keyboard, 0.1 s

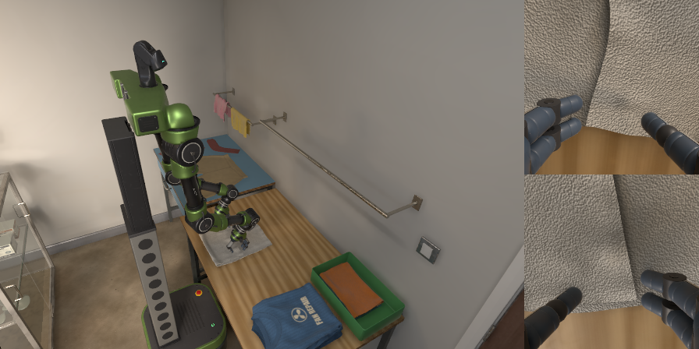R -105 1300 1250, -5 100 8, 88 1 48, 53, tips 0 -36 146, 12 34 147, -12 34 147. L -207 1300 1436, 4 100 -9, -88 -1 -48, 54, tips 0 36 146, 12 -35 147, -12 -35 147. Base. Camera 1349, 1 54 84, 100 -3 0

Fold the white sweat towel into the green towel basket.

R> a8 r3 s4 L> a9 r3 s5 l1
